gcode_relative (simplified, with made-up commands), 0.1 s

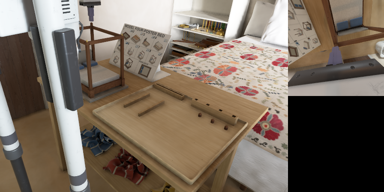R 808 374 336, 0 0 -100, -97 26 0, 0. Base. Camera -175 -510 571, 77 40 -49, 49 -87 5

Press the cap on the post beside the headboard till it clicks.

G91 G1 X0.0 Y0.0 Z-1.5
